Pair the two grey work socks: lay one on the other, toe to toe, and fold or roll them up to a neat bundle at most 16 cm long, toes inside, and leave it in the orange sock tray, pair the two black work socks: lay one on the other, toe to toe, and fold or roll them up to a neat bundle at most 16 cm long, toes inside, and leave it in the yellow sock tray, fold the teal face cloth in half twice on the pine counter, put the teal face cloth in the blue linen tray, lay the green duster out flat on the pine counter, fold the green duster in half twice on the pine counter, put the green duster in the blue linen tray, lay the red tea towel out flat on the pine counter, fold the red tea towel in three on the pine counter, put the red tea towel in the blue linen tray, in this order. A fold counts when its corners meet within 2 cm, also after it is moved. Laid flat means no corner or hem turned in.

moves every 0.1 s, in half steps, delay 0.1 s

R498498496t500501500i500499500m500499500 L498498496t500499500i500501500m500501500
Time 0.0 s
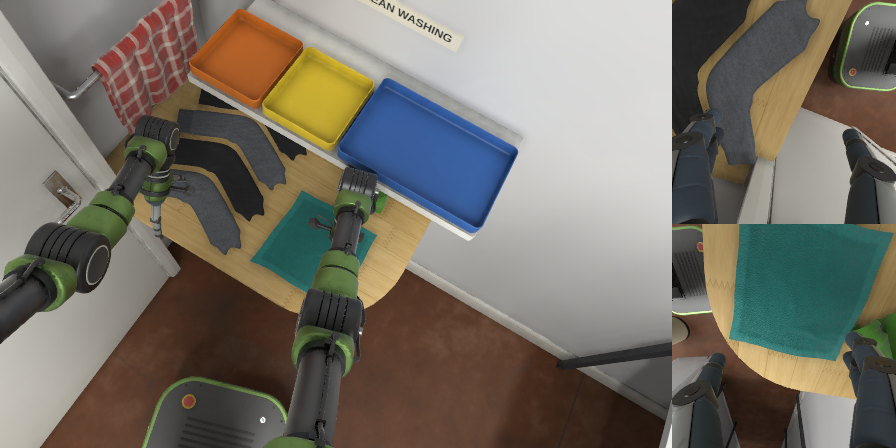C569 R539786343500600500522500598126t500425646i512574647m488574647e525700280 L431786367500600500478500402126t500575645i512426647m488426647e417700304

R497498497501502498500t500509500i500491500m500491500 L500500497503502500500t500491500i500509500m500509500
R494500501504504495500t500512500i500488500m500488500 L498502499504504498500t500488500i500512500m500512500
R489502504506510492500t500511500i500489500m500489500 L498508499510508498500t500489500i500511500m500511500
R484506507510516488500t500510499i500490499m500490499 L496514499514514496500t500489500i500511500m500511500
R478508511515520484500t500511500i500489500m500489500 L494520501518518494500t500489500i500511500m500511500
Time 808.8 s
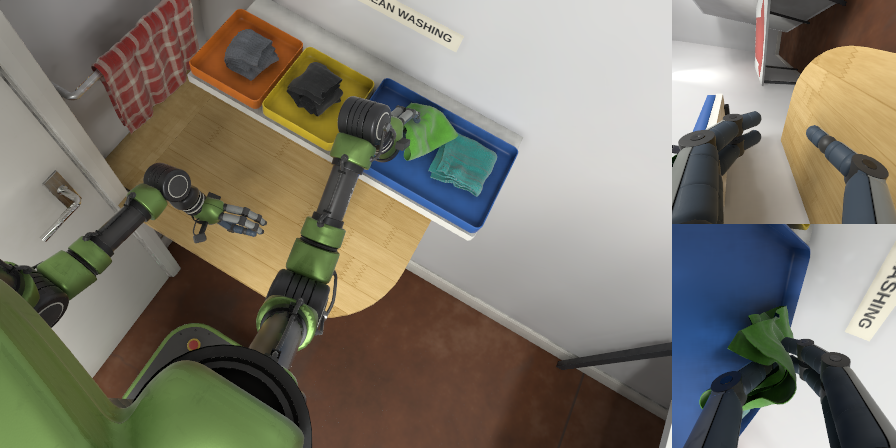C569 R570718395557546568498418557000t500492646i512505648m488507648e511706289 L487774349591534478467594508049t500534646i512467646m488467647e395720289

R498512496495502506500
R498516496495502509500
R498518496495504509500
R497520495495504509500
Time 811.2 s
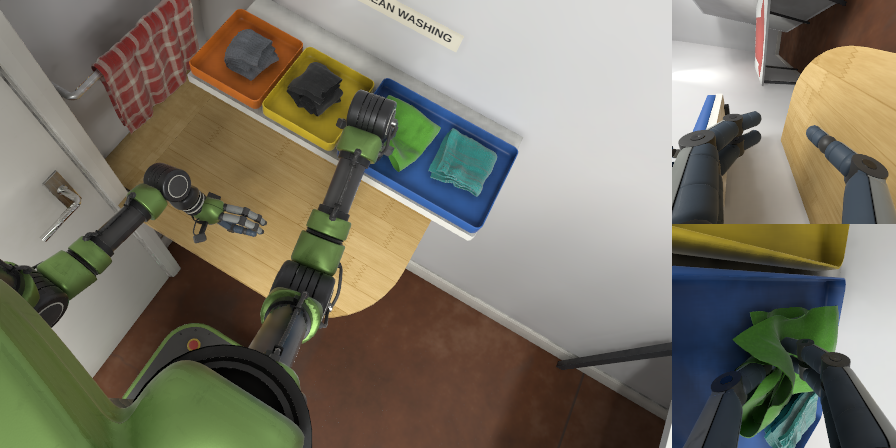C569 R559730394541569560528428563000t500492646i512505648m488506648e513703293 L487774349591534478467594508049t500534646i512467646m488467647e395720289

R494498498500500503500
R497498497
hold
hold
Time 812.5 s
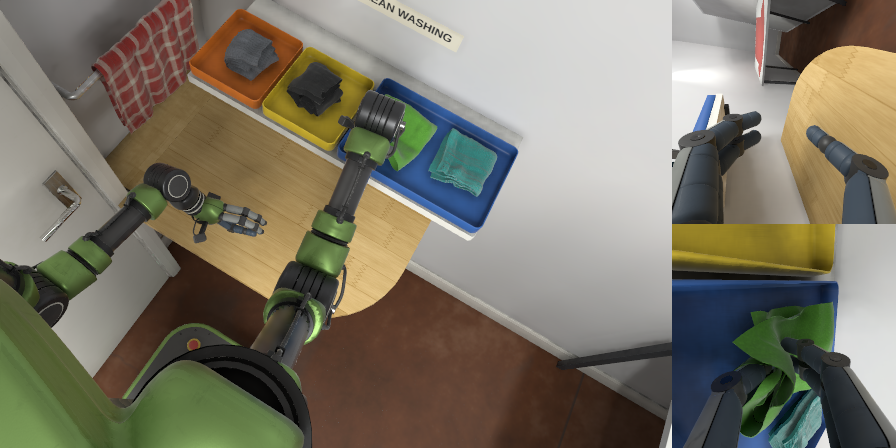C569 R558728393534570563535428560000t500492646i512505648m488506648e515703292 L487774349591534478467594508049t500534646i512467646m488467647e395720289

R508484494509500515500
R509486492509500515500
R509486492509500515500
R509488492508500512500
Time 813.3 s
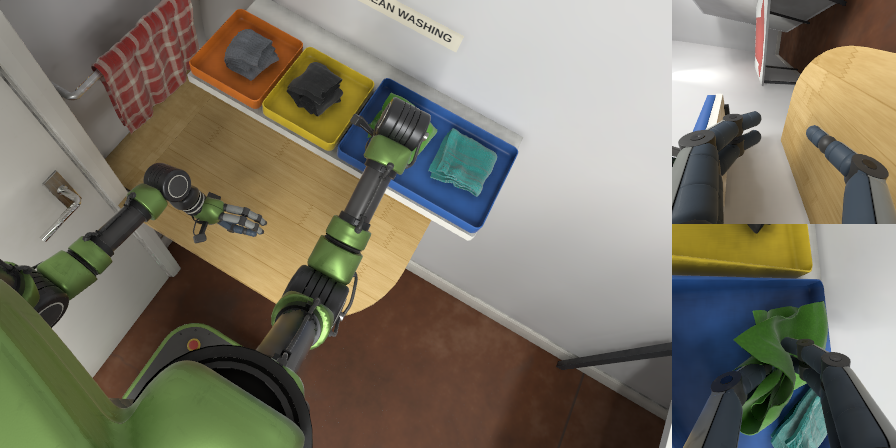C569 R560724392525568569545429554000t500492646i512505648m488506648e519703290 L487774349591534478467594508049t500534646i512467646m488467647e395720289

R500498497
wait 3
R501496498
R503494497502500501500
R508492496503500503500
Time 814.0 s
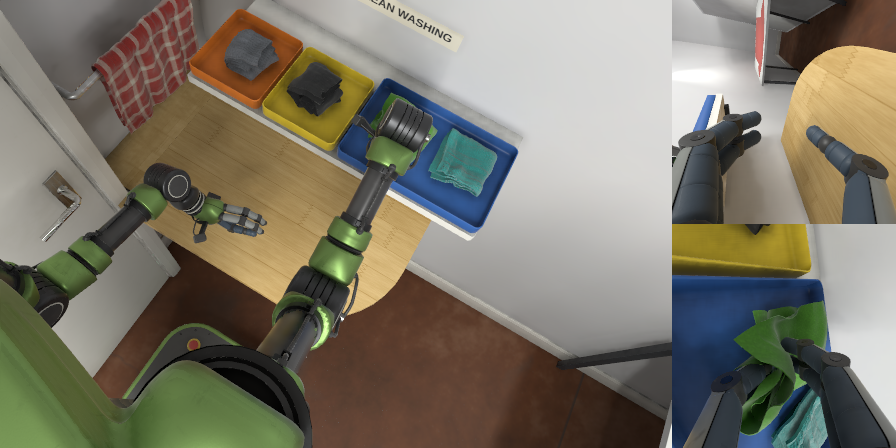C569 R561724392525568569545429554000t500492646i512505648m488506648e519703290 L487774349591534478467594508049t500534646i512467646m488467647e395720289

R511490493503500505500
R515486494505500507500
R519484492506500508500
R519484492509502508500
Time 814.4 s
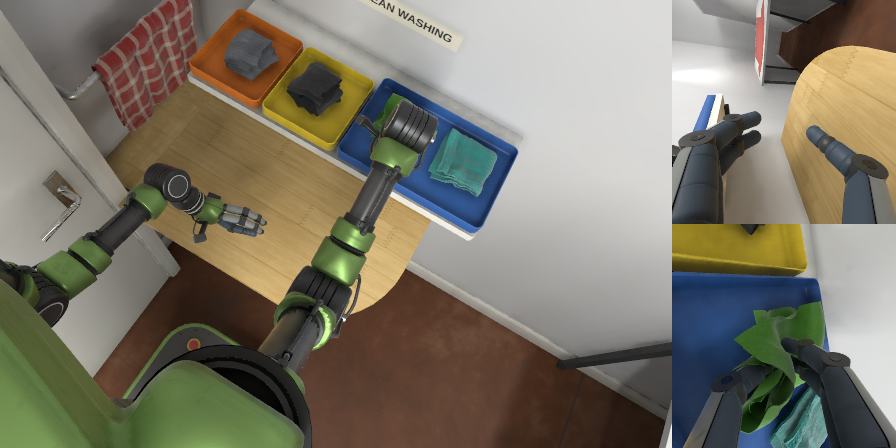C569 R562723392523568570547429553000t500492646i512505648m488506648e520703290 L487774349591534478467594508049t500534646i512467646m488467647e395720289

R519484492509502508500
R518484494508502506500
R515486494508500506500
R512488494
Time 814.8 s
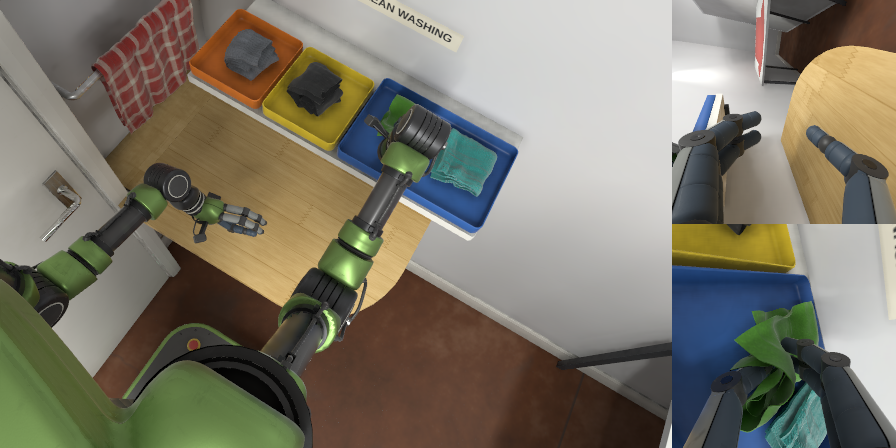C569 R566721391521565573550429549000t500492646i512505648m488506648e523703289 L487774349591534478467594508049t500534646i512467646m488467647e395720289

R509492495505500504500
hold
R503496497
hold
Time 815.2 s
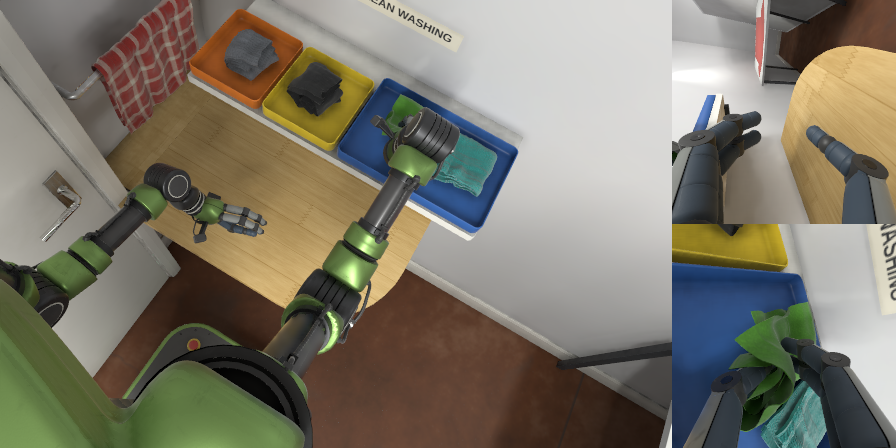C569 R567719391519564574552429548000t500492646i512505648m488506648e524703288 L487774349591534478467594508049t500534646i512467646m488467647e395720289

hold
L502490501500498500500t500496500i500505500m500505500
L503480505500494500500
L508466512501490498500i500501500m500502500
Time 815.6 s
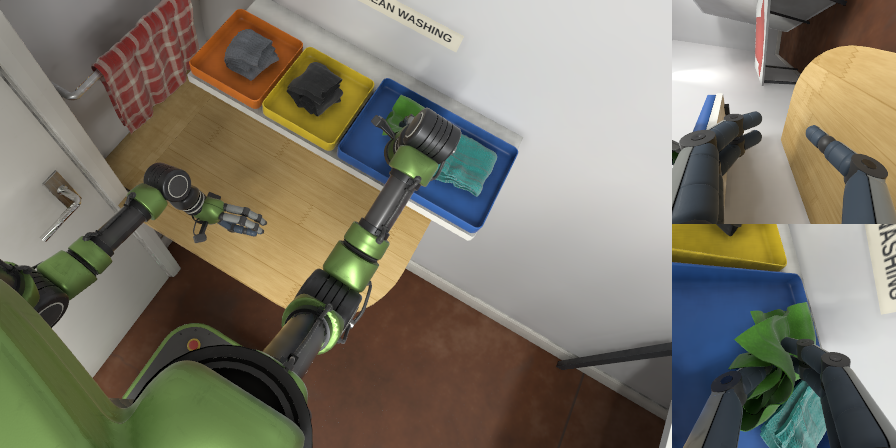C569 R567719391519564575552429547000t500492646i512505648m488506648e524703288 L487773349592534479467594508044t500531646i512470646m488470647e394720289

L510452519500486497500t500492498i500505499m500506499
L515440525500484497500t500499500i500501500m500501500
L520430529500482497500
R498498499 L523424532500480497500
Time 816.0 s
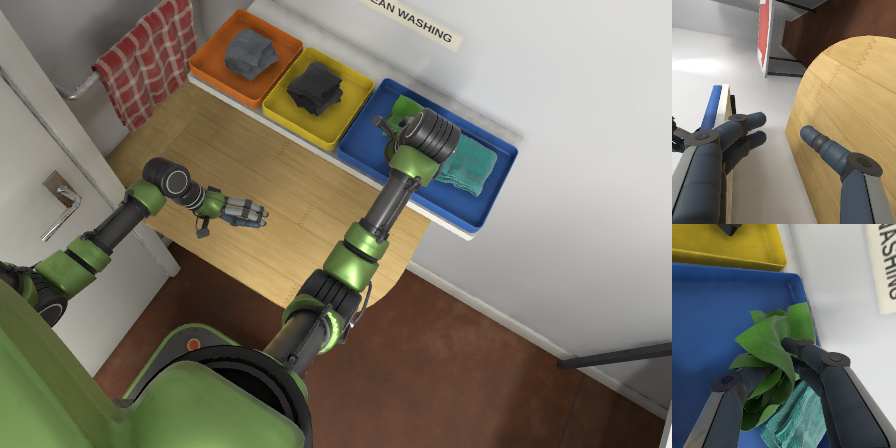C569 R567719391519564575552429547000t500492646i512505648m488506648e524703288 L489765353593533486467594505038t500528645i512472646m488473646e394720289

L523422532500478497500
L525422533500478497500
L523422535500478497500
L525422536500478497500
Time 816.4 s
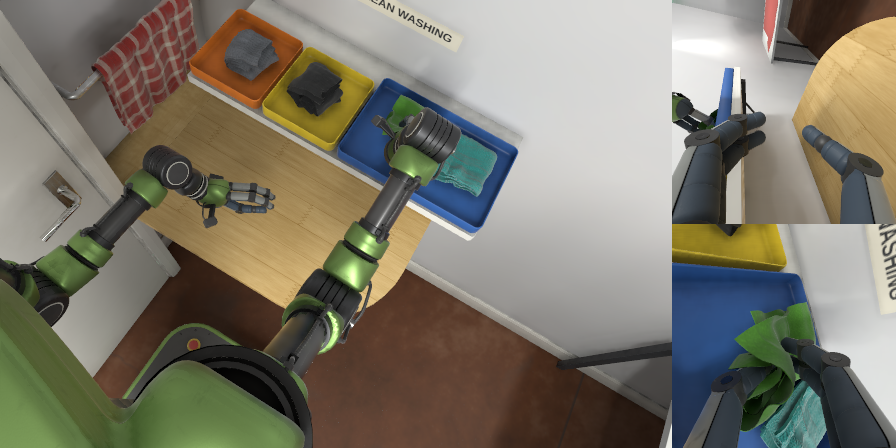C569 R567719391519564575552429547000t500492646i512505648m488506648e524703288 L493753359595532497468595501040t500529646i512472646m488473647e395720290

L526424534500478497500
L528424536501478498500
L529426537500480500500
L529424537500480500500
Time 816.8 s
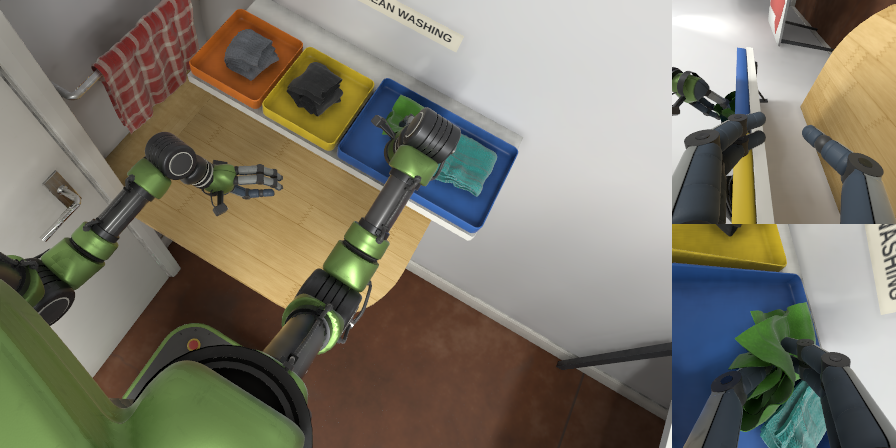C569 R567719391519564575552429547000t500492646i512505648m488506648e524703288 L497742364595532507468595498040t500529646i512472646m488473647e396721292

L531426538499482502500
L531426538499482502500
L534428538500482503500
L535426539500482503500
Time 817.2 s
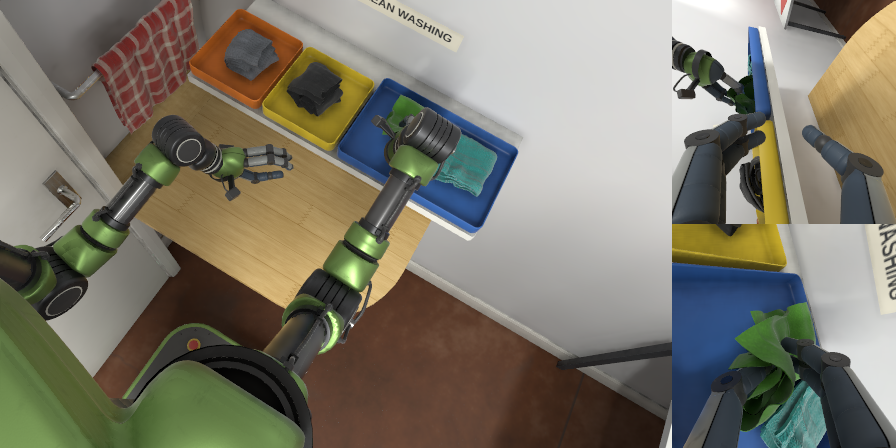C569 R567719391519564575552429547000t500492646i512505648m488506648e524703288 L502731370593533516468595494040t500529646i512472646m488472647e401721298

L535428539500482503500
L534434538499484502500
L530442532499484502500
L525452526500488500500
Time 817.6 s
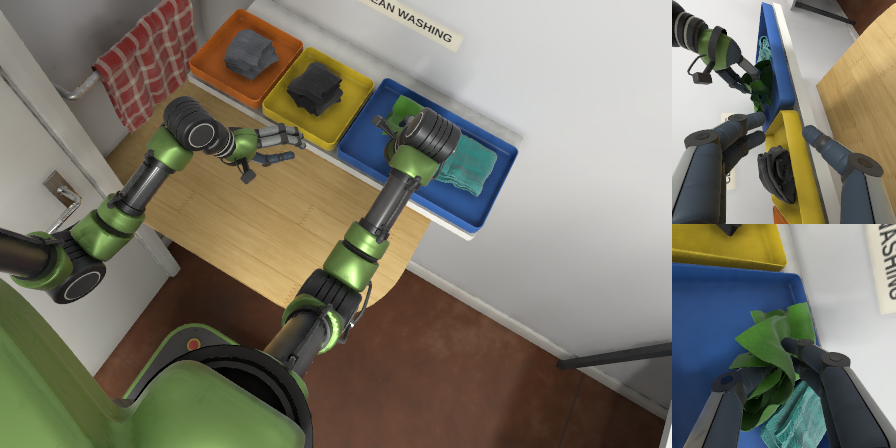C569 R567719391519564575552429547000t500492646i512505648m488506648e524703288 L508721377591534525467594491040t500529646i512472646m488472647e408720305

L518464520500490500500
L511476512
hold
L500494500
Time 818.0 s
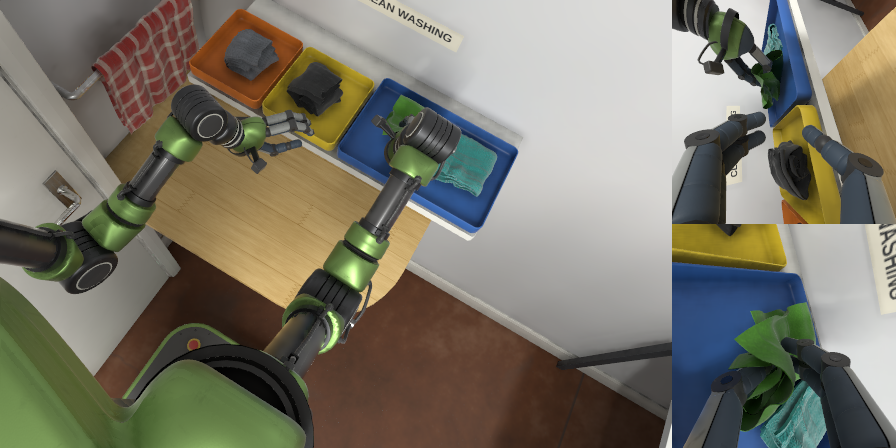C569 R567719391519564575552429547000t500492646i512505648m488506648e524703288 L511715380589534530468594489040t500529646i512472646m488472647e413719310

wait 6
R496496499
R493494502
R488490506
R484488507
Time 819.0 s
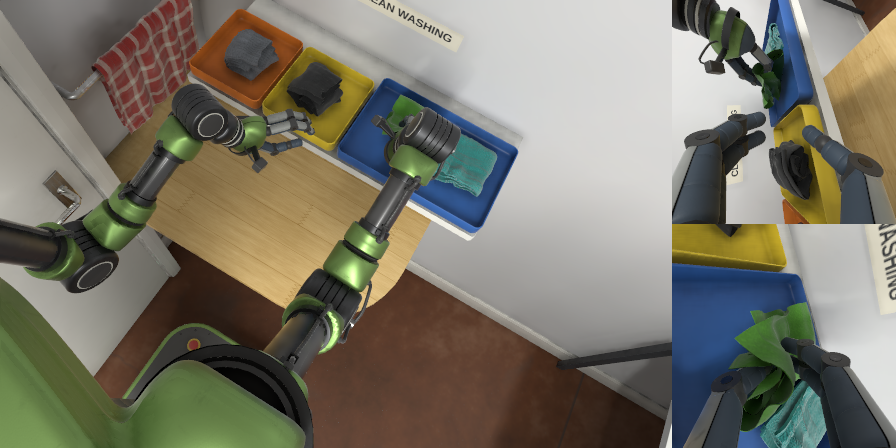C569 R567719391519564575552429547000t500492646i512505648m488506648e524703289 L511715381589534530468594489040t500529646i512472646m488472647e413718310

R480488509501500498500
R478488511
R477492512
R474494513503502500500 L497498497
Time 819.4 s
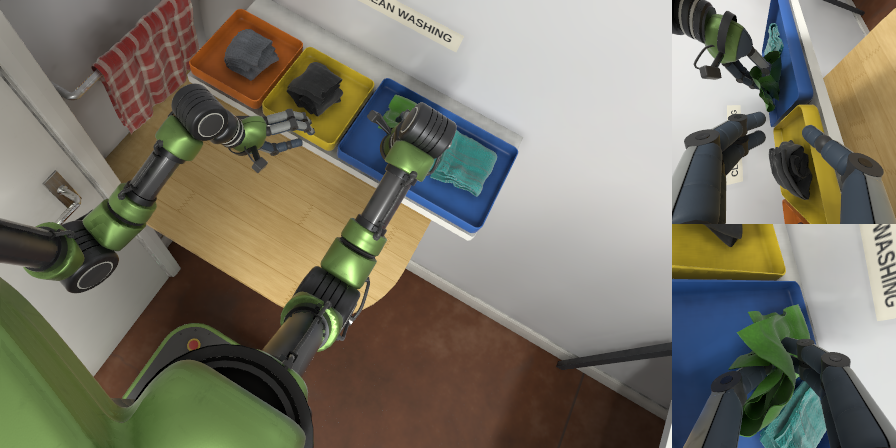C569 R564717393520563575551428547000t500492646i512505648m488506648e523703290 L511715381589534530468594489040t500529646i512472646m488472647e413718310

R472498516
R470502514
R470504514
R473508514
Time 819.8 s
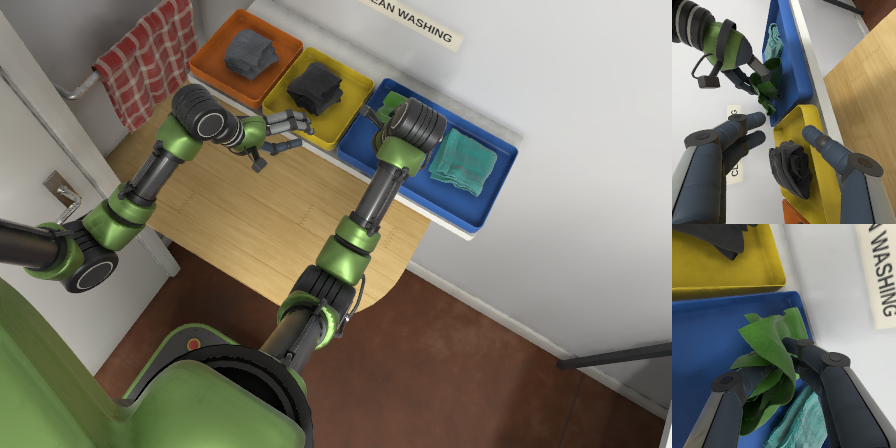C569 R561717395520563575552428546000t500492646i512505648m488506648e521703290 L511715380589534530468594489040t500529646i512472646m488472647e413718310

R480510509
R488512506498498499500
R493516499 L498500499
R497518497
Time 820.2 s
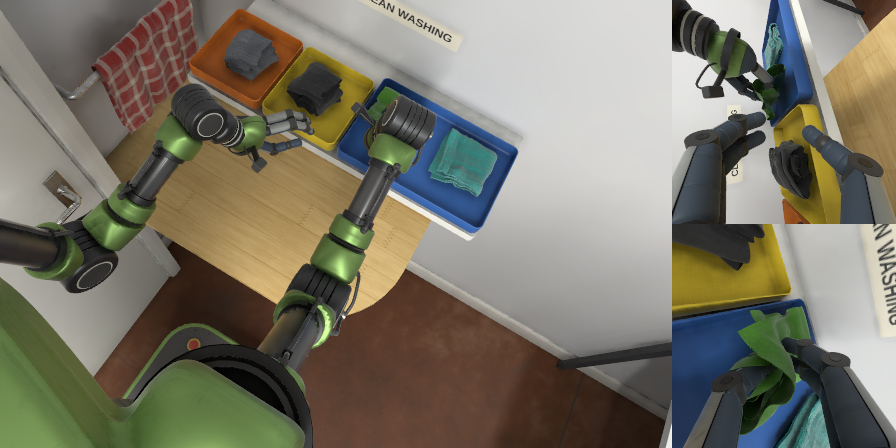C569 R558719397520563575552428546000t500492646i512505648m488506648e520703291 L511715381589534530468594489040t500529646i512472646m488472647e413718310

R499522494497500500500
R501524496497500500500
R502520494
R502516494498500499500
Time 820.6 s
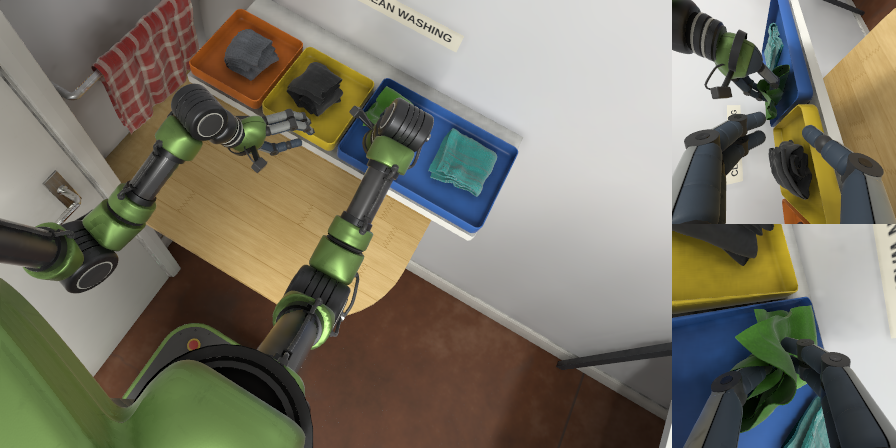C569 R557722397520564574551428547000t500492646i512505648m488506648e519703290 L511715381589534530468594489040t500529646i512472646m488472647e413718310

hold
hold
R498502496
hold
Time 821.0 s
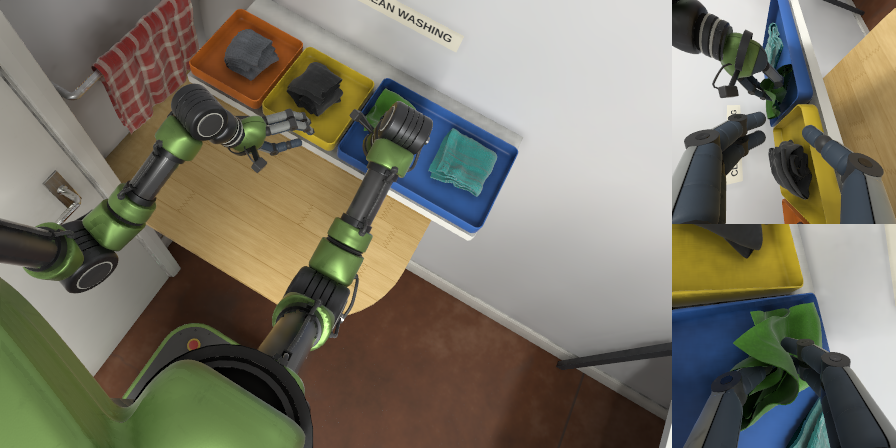C569 R558725396520564574551428548000t500492646i512505648m488506648e519704290 L511715381589534530468594489040t500529646i512472646m488472647e413718310

hold
R498498499
hold
R500500497
R500502497
R502506494
R505508494
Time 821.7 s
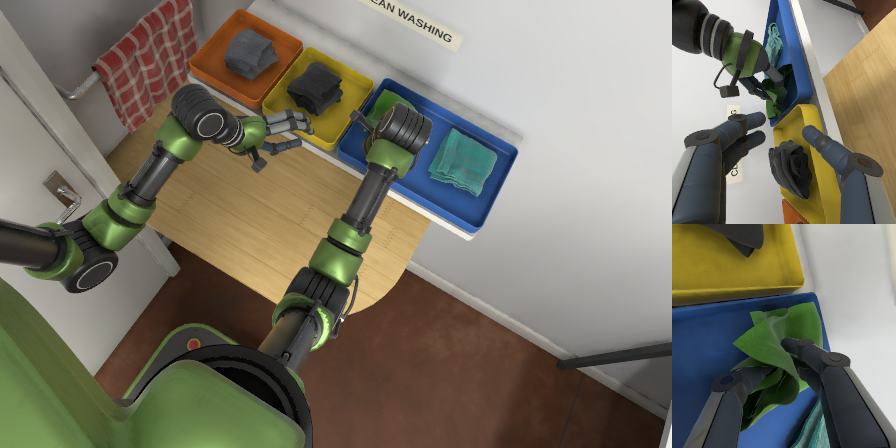C569 R558725396520564574551428548000t500492646i512505648m488506648e519704289 L511715381589534530468594489040t500529646i512472646m488472647e413718310

R506510492
R508512491
R512512489498500499500
R513510487497500497500
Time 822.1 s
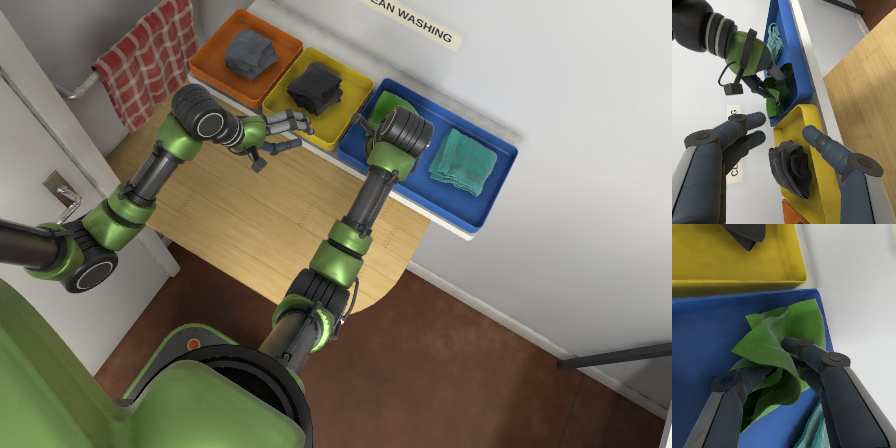C569 R559727395520564574551428548000t500492646i512505648m488506648e519704288 L511715381589534530468594489040t500529646i512472646m488472647e413718310

R514508489495500496500
R514506489
R514504489495498496500
R516504487495498496500
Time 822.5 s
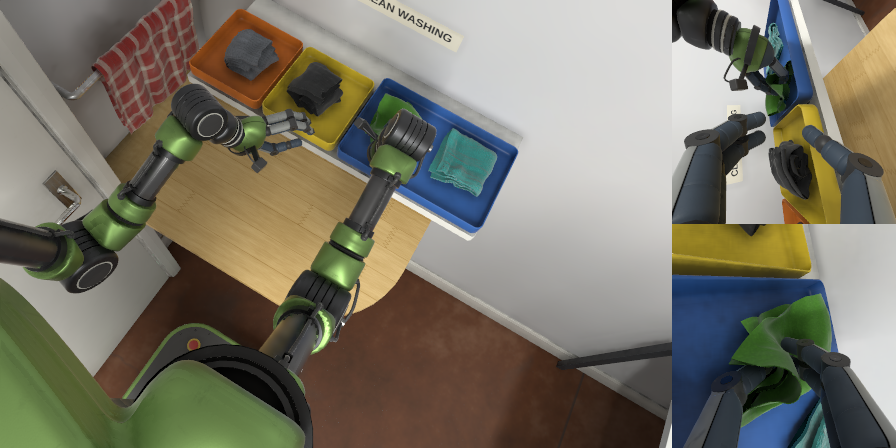C569 R561728394521565573550429549000t500492646i512505648m488506648e520704288 L511715381589534530468594489040t500529646i512472646m488472647e413718310

R516504487495500493500
R514504486495500493500
R513504487496500492500
R512502489496500492500
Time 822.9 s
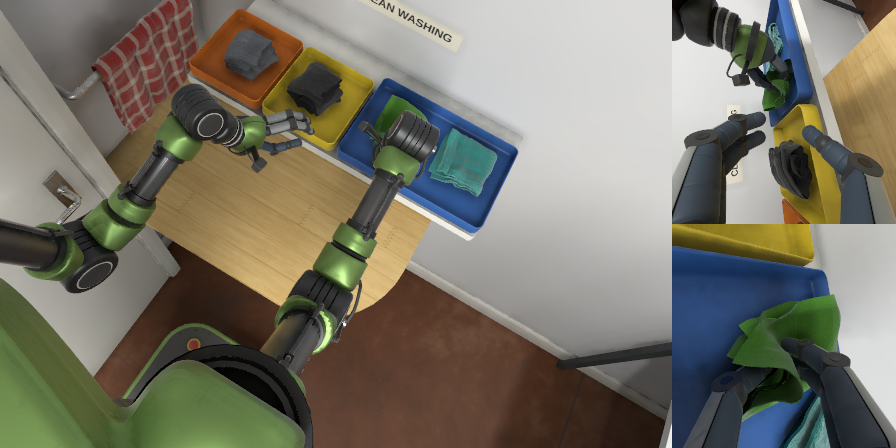C569 R564729392523566571547429552000t500492646i512505648m488506648e520704288 L511715381589534530468594489040t500529646i512472646m488472647e413718310

R510502490
R506500492497500495500
R505500494
hold
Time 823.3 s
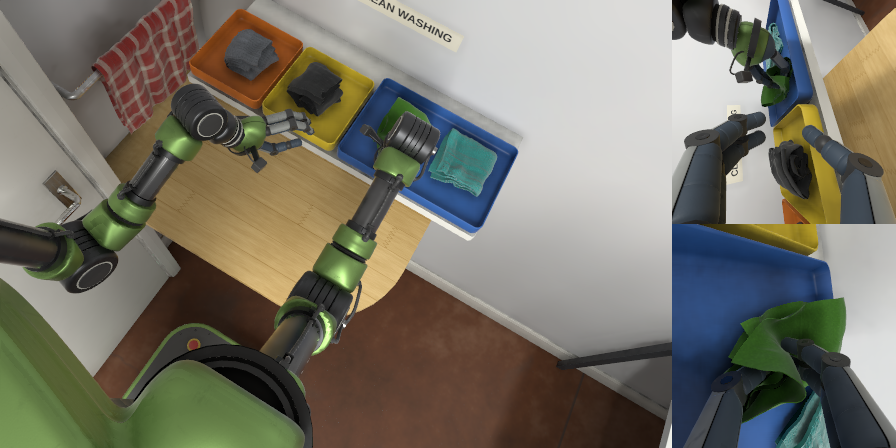C569 R566730391525567570545428553000t500492646i512505648m488507648e520704288 L511715381589534530468594489040t500529646i512472646m488472647e413718310

hold
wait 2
R498494499503502500500
R497490500
R497482500507502501500
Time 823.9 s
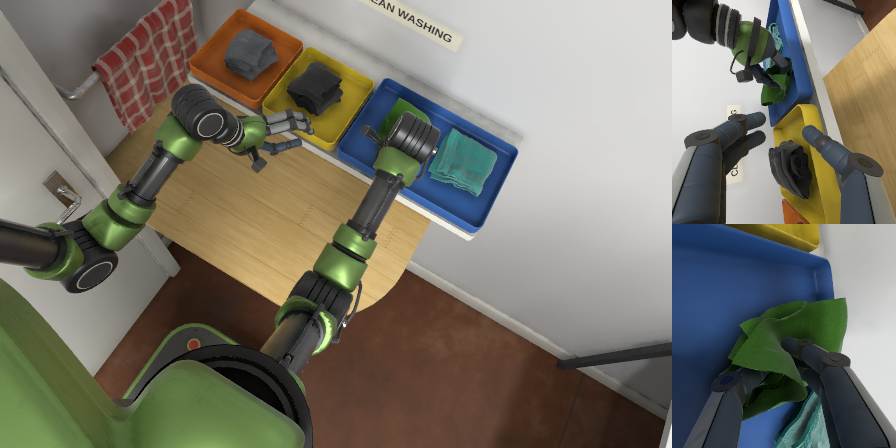C569 R566730391525567570544428553000t500492646i512505648m488506648e520704288 L511715381589534530468594489040t500529646i512472646m488472647e413718310

R497474500511502499500
R499466502514502499500
R499460504517502498500
R501458506518502500500
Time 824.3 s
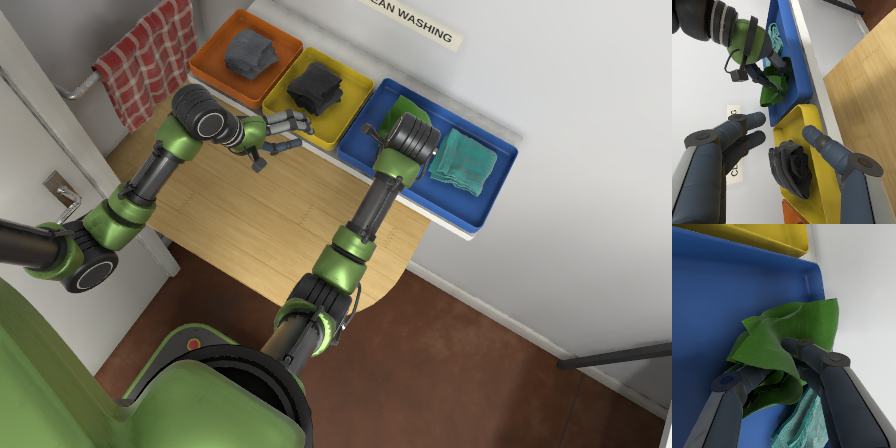C569 R566726391527563573545425548000t500492646i512505648m488506648e520705287 L511715381589534530468594489040t500529646i512472646m488472647e413718310

R502458504518504500500
R503458503519504502500
R505458504516504505500
R507458503516504508500
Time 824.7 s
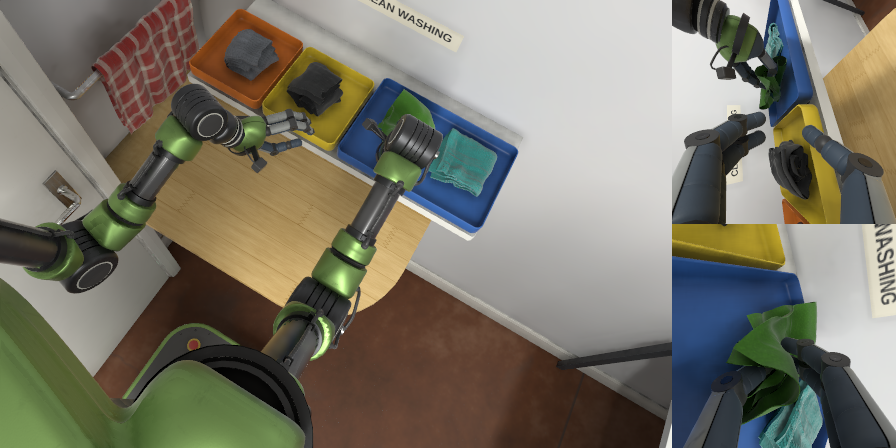C569 R567719392528555578546421540000t500492646i512505648m488506648e520706285 L511715381589534530468594489040t500529646i512472646m488472647e413718310

R509456505516502508500
R512456504516502508500
R515456504515502510500
R516458503515504510500
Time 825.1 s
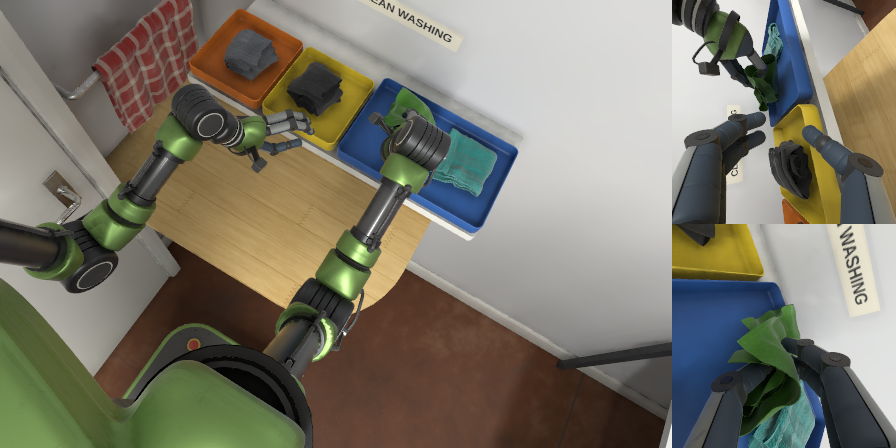C569 R568713394527550582550420532000t500492646i512505648m488506648e522706285 L511715381589534530468594489040t500529646i512472646m488472647e413718310

R516460503517504511500
R519462502517504511500
R520464501517502511500
R523466500517502514500
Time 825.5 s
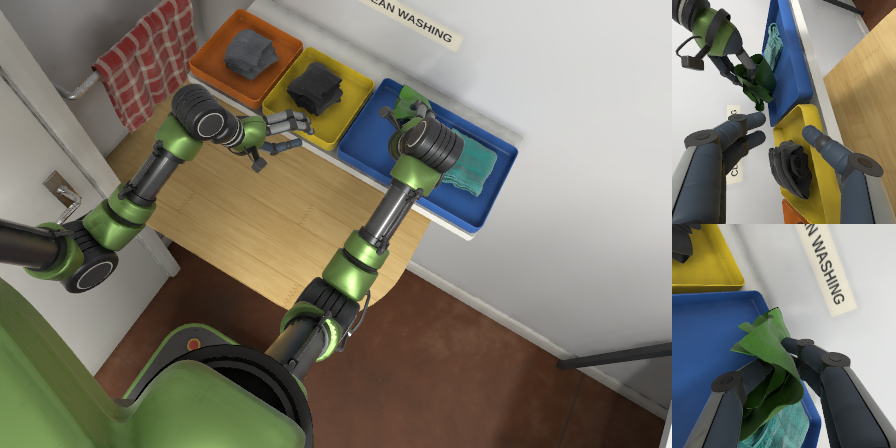C569 R571708394526545585555420525000t500492646i512505648m488506648e524705285 L511715381589534530468594489040t500529646i512472646m488472647e413718310

R526470500517502514500
R530474498516504515500
R528478497514502514500
R524482496511502514500
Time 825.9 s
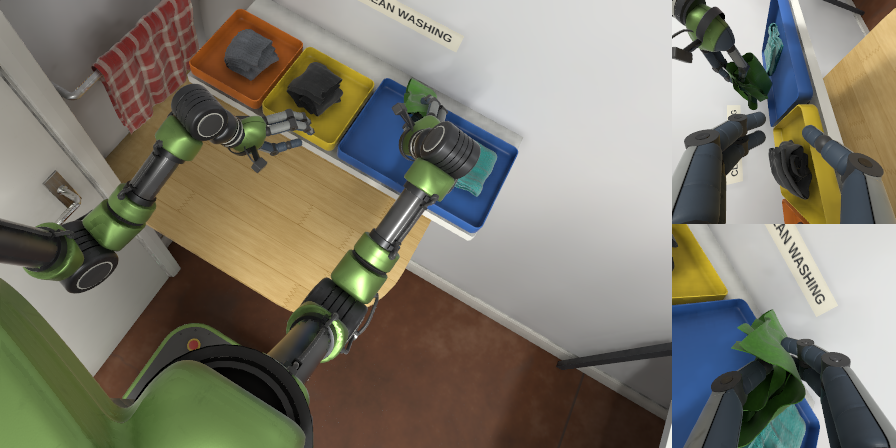C569 R576702395524539589562423517000t500492646i512505648m488506648e527704285 L511715381589534530468594489040t500529646i512472646m488472647e413718310

R518488497510502510500
R511492496
hold
R500496497
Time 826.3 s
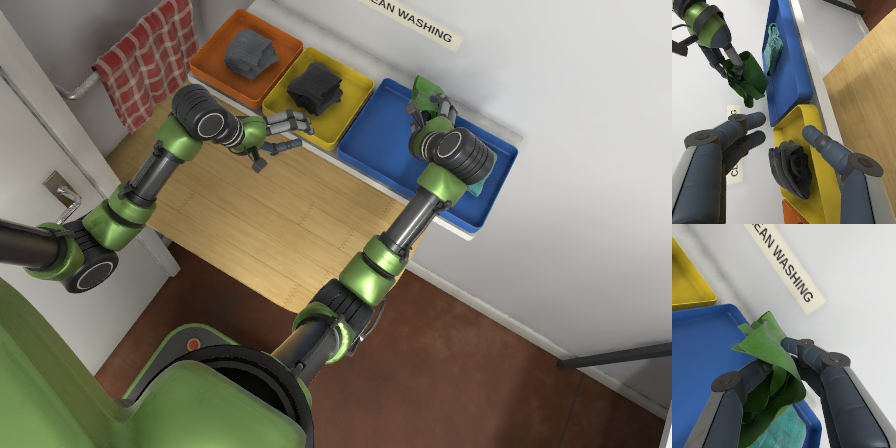C569 R579701394522536591566426513000t500492646i512505648m488506648e529703284 L511715381589534530468594489040t500529646i512472646m488472647e413718310

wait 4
R496498499
hold
hold
R497500495503502500500
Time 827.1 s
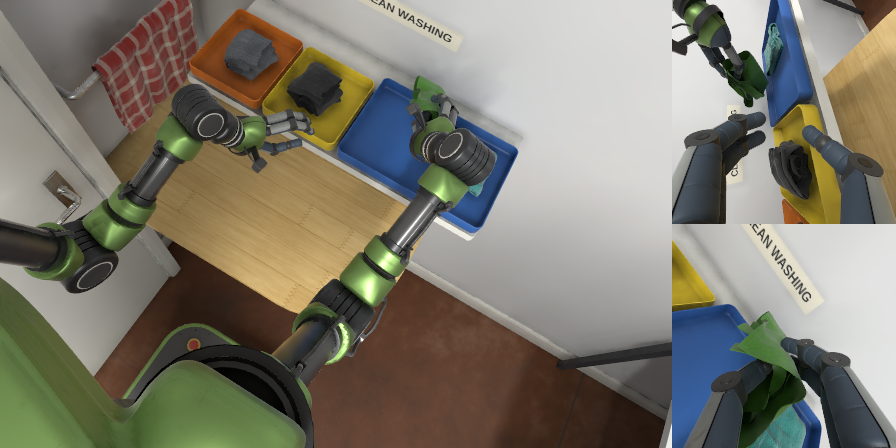C569 R579700394522536591566426513000t500492646i512505648m488506648e529703284 L511715381589534530468594489040t500529646i512472646m488472647e413718310

R496504492504504498500
R497510487508506499500
R498514483513508497500
R498520480515510497500
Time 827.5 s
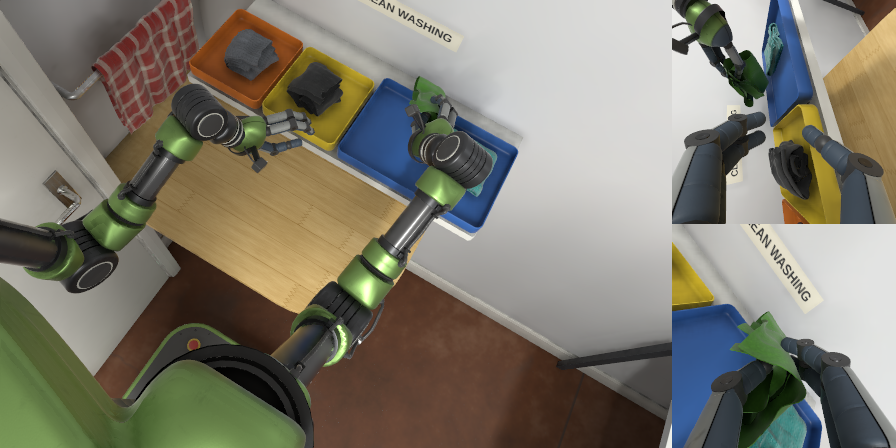C569 R579701394524534591566426510000t500492646i512505648m488506648e528705283 L511715381589534530468594489040t500529646i512472646m488472647e413718310

R498524480519514495500
R497526482519514495500
R497530482519514495500
R495530483515510497500
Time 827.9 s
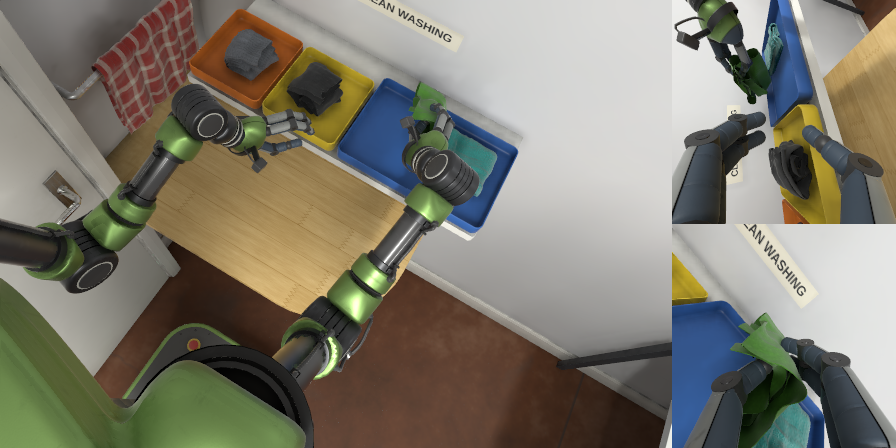C569 R579705391531524592565424498000t500492646i512505648m488506648e522710275 L511715380589534530468594489040t500529646i512472646m488472647e413718310

R495530483510508498500
R496530486507504498500
R497530487
R496532489
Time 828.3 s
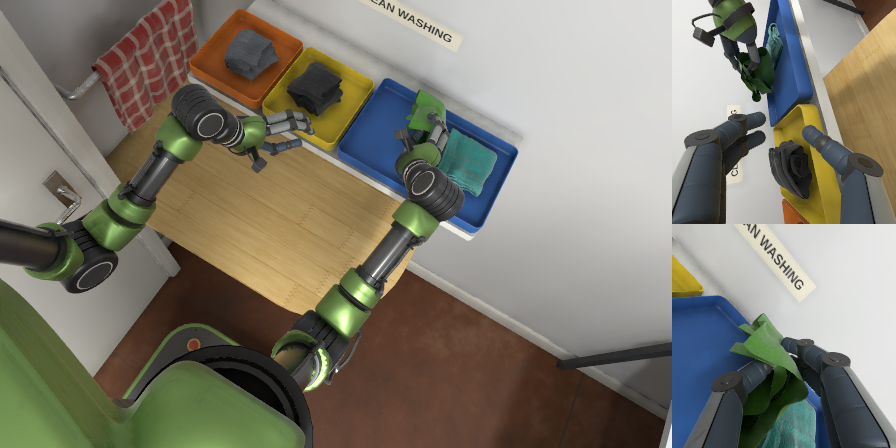C569 R579709389535518592564424491000t500492646i512505648m488507648e519712272 L511715381589534530468594489040t500529646i512472646m488472647e413718310

R498532490501502498500
R496530492501502498500
R498528493
R497522495501502498500
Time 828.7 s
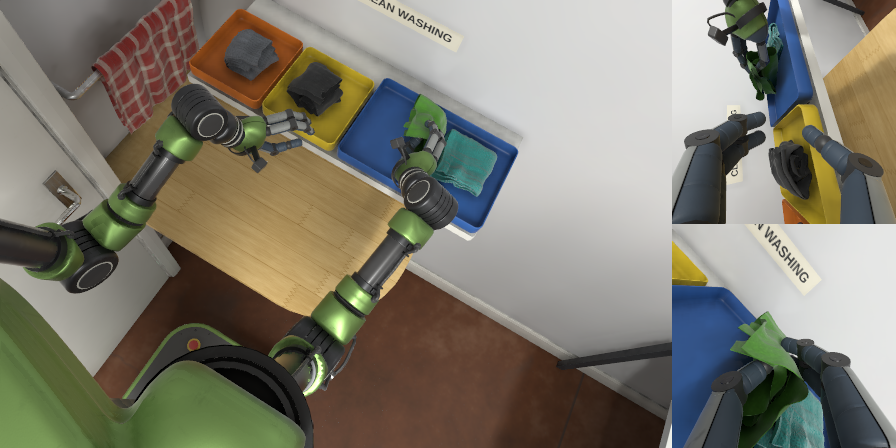C569 R579715388536517592563423489000t500492646i512505648m488507648e517714269 L511715381589534530468594489040t500529646i512472646m488472647e413718310

R497518495
R497510497
hold
hold
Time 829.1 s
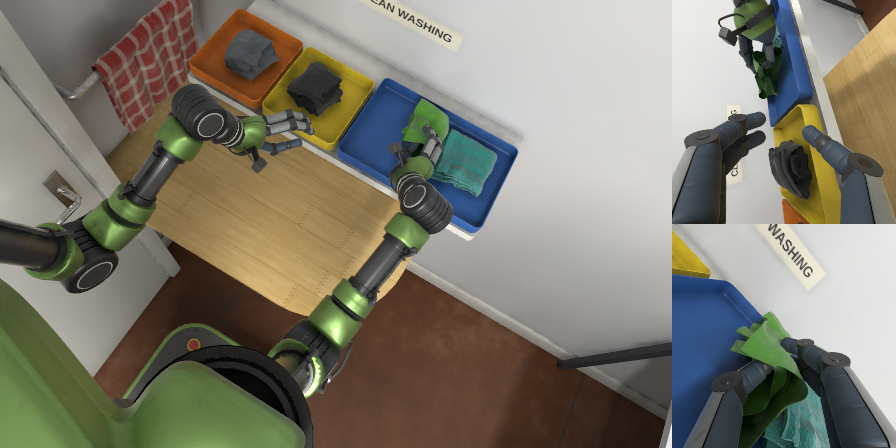C569 R578718387537517592563423489000t500492646i512505648m488507648e516714268 L511715381589534530468594489040t500529646i512472646m488472647e413718310

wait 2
R497500497
R497502497499498502500
R496506499495494503500
R494510501492492504500
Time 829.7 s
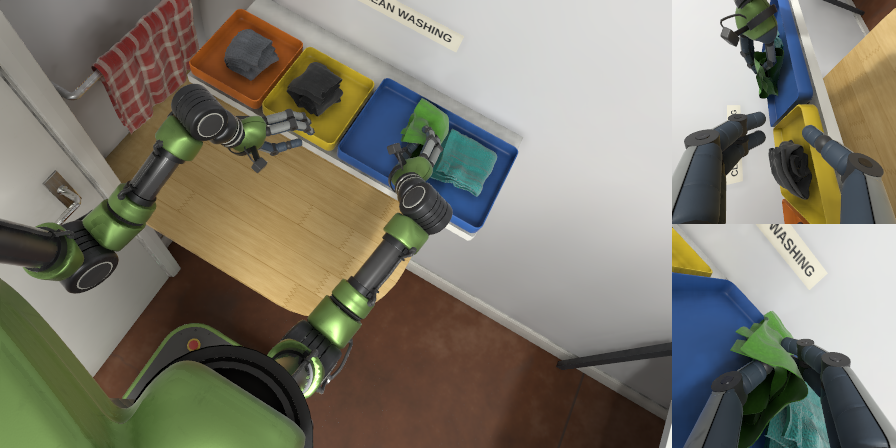C569 R578718387536517592563423489000t500492646i512505648m488507648e516714268 L511715381589534530468594489040t500529646i512472646m488472647e413718310

R492514501489490507500
R489516501488490508500
R489516501487488507500
R487514503487488507500
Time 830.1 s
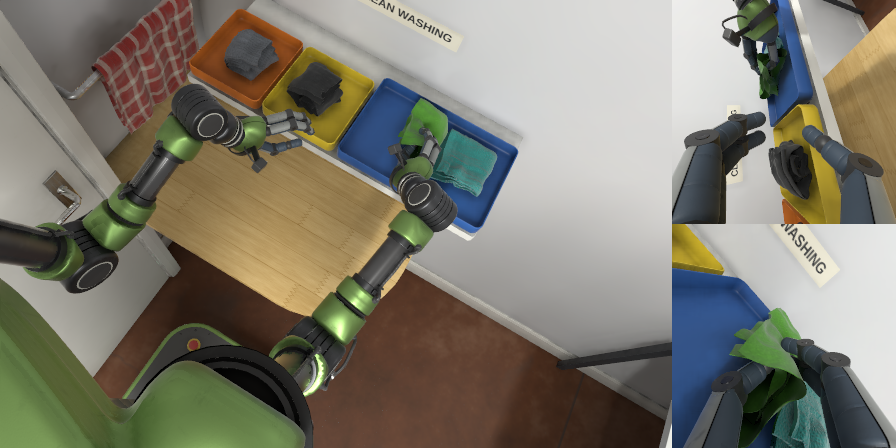C569 R577721388531523592566425497000t500492646i512505648m488506648e518713269 L511715381589534530468594489040t500529646i512472646m488472647e413718310

R487512503488488506500
R485512503488490506500
R483510505487490503500
R481508505487492503500
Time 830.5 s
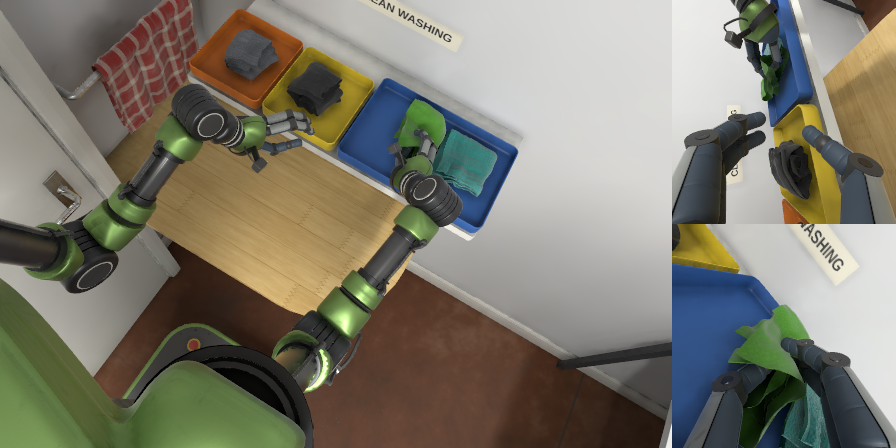C569 R575724388524531592568427507000t500492646i512505648m488506648e520712272 L511715381589534530468594489040t500529646i512472646m488472647e413718310

R479506506487492503500
R478506508489492504500
R478506508489492504500
R479504506490492502500
